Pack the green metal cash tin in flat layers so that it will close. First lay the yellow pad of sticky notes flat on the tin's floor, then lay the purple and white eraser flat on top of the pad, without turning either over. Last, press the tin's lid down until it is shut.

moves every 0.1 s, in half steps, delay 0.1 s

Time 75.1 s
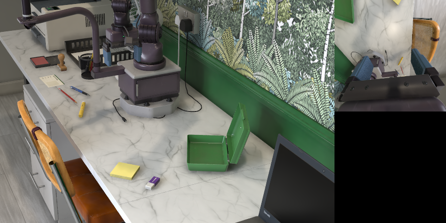C526 R467671680500600500411500455094e483600750

hold
R501506496500502500500
R502516490500506500500
R502534475500512500500
R502554461500520500500
R502572449500526500500
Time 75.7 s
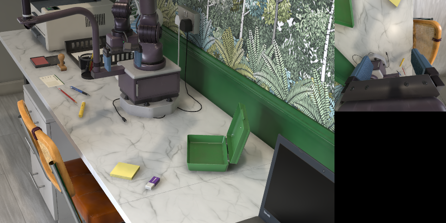C526 R468675677500600500409500459094e483601747

R503580443500530500500
R505584441500532500500
R505586439498534500500
R505586439498532500500
R503586439498532500500
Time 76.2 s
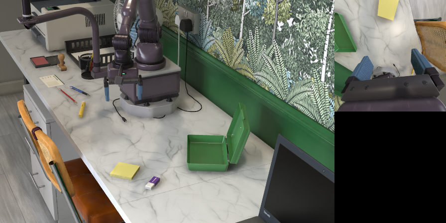C526 R469696662500600501401500486094e481610726

R503586439498532500500
R505586439498532500500
R505588441500532500500
R503590443500530500500
R503588453498524500500
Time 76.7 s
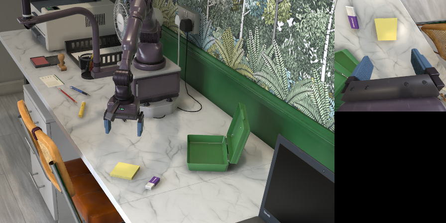C526 R470722645500600501402500518094e481628707

R502584463498520500500
R500568476498512500500
R500546488498506500500
R499522496
R500508498
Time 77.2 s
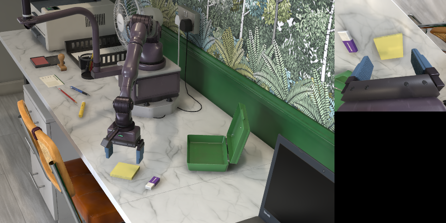C526 R470739638500600500405500530094e482645697

hold
hold
R500502500
R500510500
R500524500
R500540500500502500500
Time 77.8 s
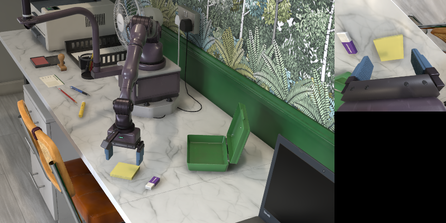C526 R470740638500600500405500530094e482647697

R500550500
R500544500
R500530500
hold
R500504500
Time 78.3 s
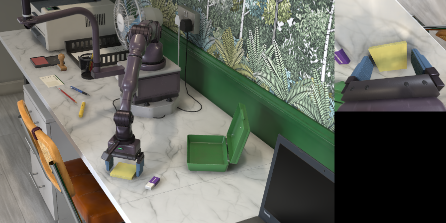C526 R470750638500600500405500531094e481654695

hold
R500500500500500500470
hold
hold
hold
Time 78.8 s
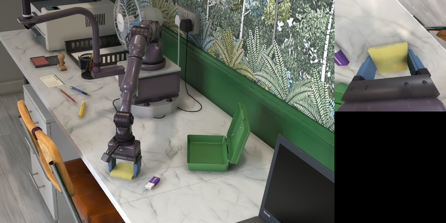C526 R470752638500600500405500531075e481654694

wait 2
R500486500
R502470500
R513446504
R528430512502496500500
R556438520500492500500
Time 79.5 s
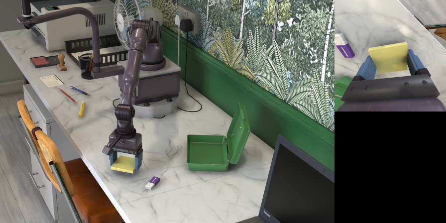C526 R472743639500600500405500531075e482649696

R581458530500490500500
R597480538502490500500
R601494539502490500500
R603502539500488500500
R601500539500488500500
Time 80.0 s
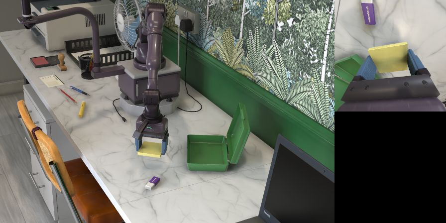C526 R495736647500600500402500522075e493636702

R601500539500488500500
R601500539500488500500
R603502539502488500500
R601500537500488498500
R595502536500488498500
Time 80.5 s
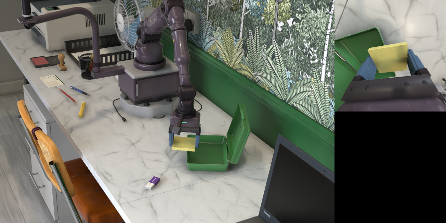C526 R522736658500600500401500511075e508633707

R584506534500490500500
R560512523502492500500
R532514511
R513510504
hold
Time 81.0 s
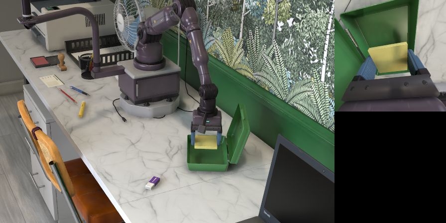C526 R538738664500600501400500504075e518634711

hold
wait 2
R500512500
R502526502
R505542503
R505552503
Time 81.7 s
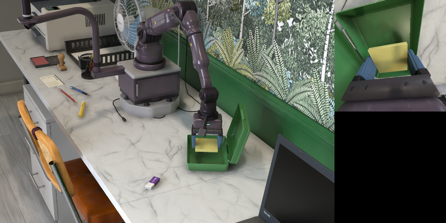C526 R538741664500600501400500504075e519636710

R502546502
R502530500
R500512500
R500504500498500500510
hold
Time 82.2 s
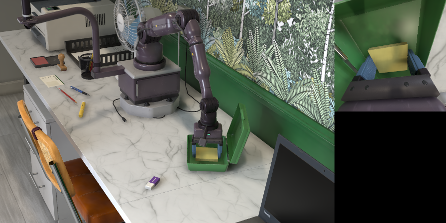C526 R539751665500600500400500504077e520643707

hold
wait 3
R500486500
R498468500
R493440493
R481424481500504500492
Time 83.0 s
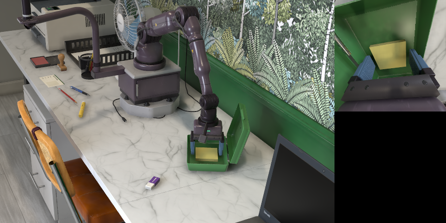C526 R539746665500600500400500504085e520640708

R455440458500512500500
R431470436498518500489
R419490423498520500500
R417496420498522500493
R417498420498522500500
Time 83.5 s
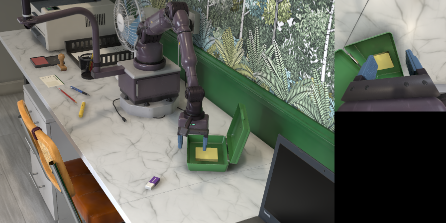C526 R526735652500600499401500515070e512636706

R417500422496522501493
R417500422496522501500
R417500422496522503494
R422504425496520503500
R431508434498518500500
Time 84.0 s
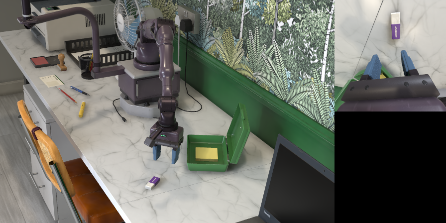C526 R502735629498600496407500537050e501649697

R453516455498512500500
R476520475498506500500
R492516489
hold
hold
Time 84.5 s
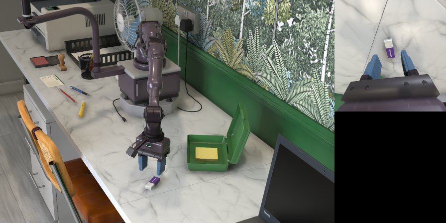C526 R493739620498600496410500544050e494663693

hold
hold
R502512500
R502526502
R503544504
R502554502
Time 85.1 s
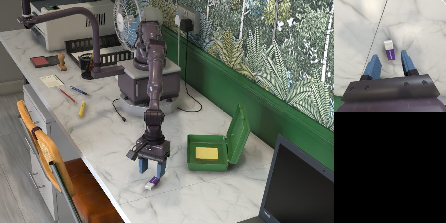C526 R493741620498600496410500544050e494665693

R502546500
R500530500
R500514500
hold
R500500500
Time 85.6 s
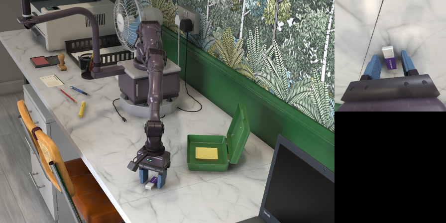C526 R494751621498600496410500544050e494673692

R500500500500500500462
hold
hold
hold
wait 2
R500486500
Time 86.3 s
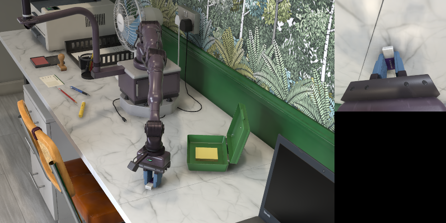C526 R494751621498600495410500544021e494673692

R500470502
R509444509500498500500
R523428521500494500500
R547436543500488500500
R566460563500482500500
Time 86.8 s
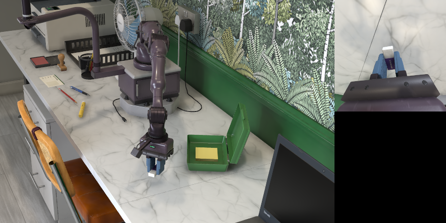C526 R496741623498600495409500542021e496661693

R578482573500480500500
R579496577502480500500
R581502579502478500500
R581502579502478502500
R581500577500480502500
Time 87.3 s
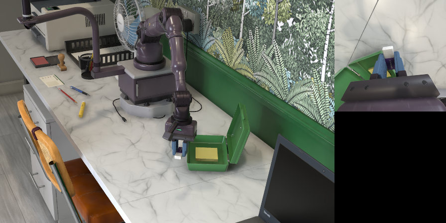C526 R518736644499600495403500523021e507640702

R580500575500480500500
R576502571500480500500
R567506565502482500500
R547512545502488500500
R526514526500494500500
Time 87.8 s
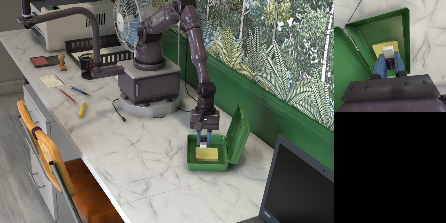C526 R537737662499600495400500506021e518633712

R510510511
R503504504500498498500
hold
hold
R500510498
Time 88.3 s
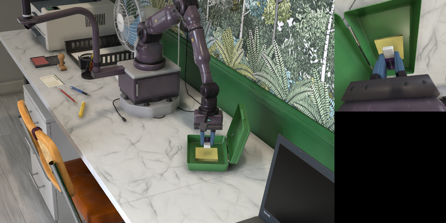C526 R539738665500600494400500503021e520633713

R500520498
R500534500
R500542500
R500536500
R500522500
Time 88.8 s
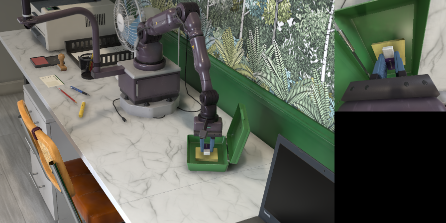C526 R539746664500600495400500504021e521638710

R500510500
R500502500500500500514
hold
hold
hold
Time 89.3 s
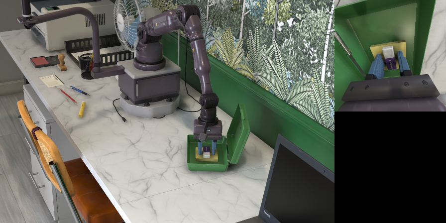C526 R539748664500600495400500504035e521640709

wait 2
R500490500
R502474500500500500503
R506448499502500498500
R510428500501500494505
R520412499502500488500
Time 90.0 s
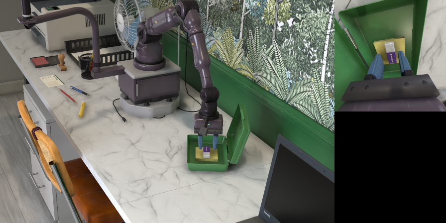C526 R540740664501600495400502504043e520636711

R530406499504500483505
R536402499503500479500
R538404498503500479505
R550410498505500479500
R562424499503498481500
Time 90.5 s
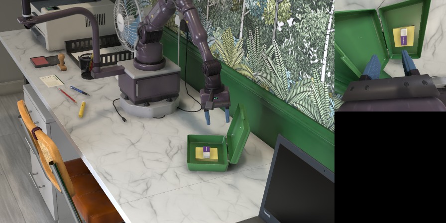C526 R548715664518598497402518504053e512622718

R572452497502498488500
R577482498501500494500
R561500499
R538504498
R516504498
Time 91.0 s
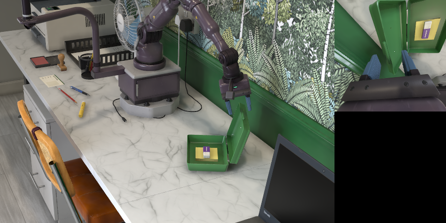C526 R566707664526597499403526504053e515623719

hold
R500500500
hold
R500502500
R504514499
R508528501
R510542502
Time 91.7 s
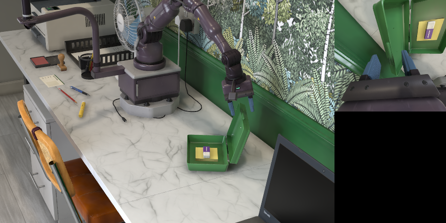C526 R567708663526597499403526504053e517625718

R507548503
R480530503500498498500
R450502504501498496500
R427488501500500488500
R415494503499500482500
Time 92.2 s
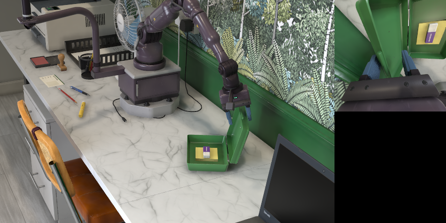C526 R564715664527596499404527503054e515626716

R411504503499500478500
R415512503498500476500
R421528502500500476500
R430542503501500478500
R440554503499500478500
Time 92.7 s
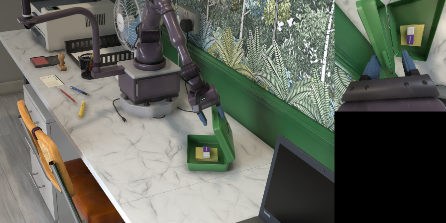C526 R544716665545590498411545503053e493622712

R452560501499500480500
R466558501499500482500
R474552500500500486505
R480540501
R484528500501500504500
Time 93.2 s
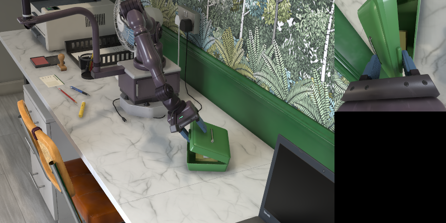C526 R530732665561579498421561503057e473635704

R480516501501500518500
R472508502501500532500
R468504501500500538500
R470504501502500538500
R478508499501500536500
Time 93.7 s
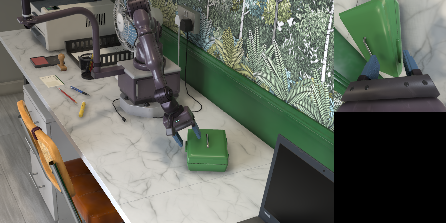C526 R524737666546589499411546503058e481632704

R488512500501500532500
R494512501500500524500
R498508500500500516500
hold
R500508500501500504500
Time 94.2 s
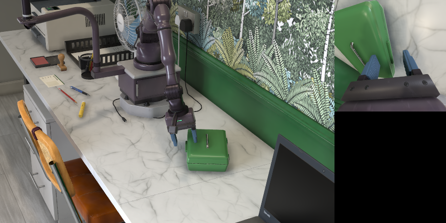C526 R521738666523597499403523503058e497629707

hold
hold
R500500500
R500486500500500502508
R500462500499500506500
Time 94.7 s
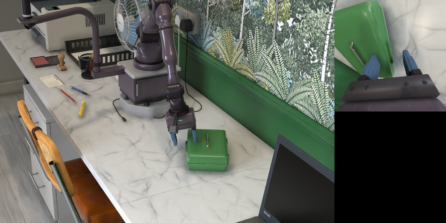C526 R521738666521598500402521503058e498629707

R498438500500500512521
R496420501501500518500
R496412499501500520510
R496418499501500518500
R496430501500500516503
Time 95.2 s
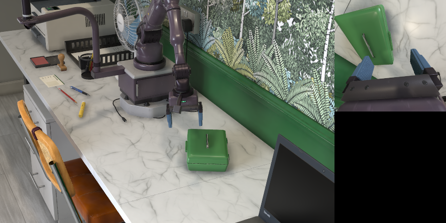C526 R520719666508600499400508503091e504619717

R498450500502500512500
R500468500501500508500
R500486500
hold
hold
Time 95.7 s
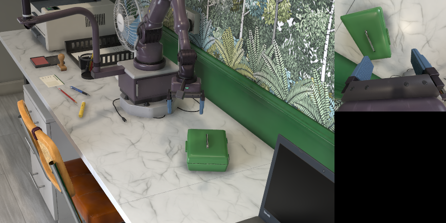C526 R520709666500600500400500503094e506615724

hold
hold
hold
hold
hold
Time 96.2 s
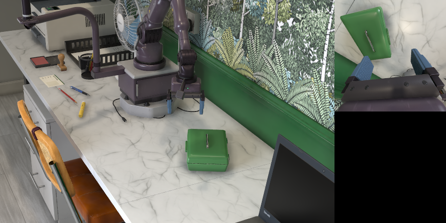C526 R520709666500600500400500503094e506615724

hold
hold
hold
hold
hold
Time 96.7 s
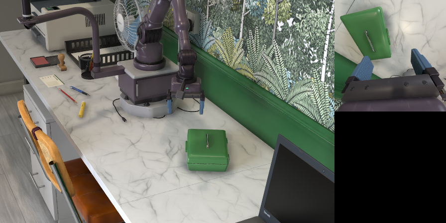C526 R520709666500600500400500503094e506615724

done
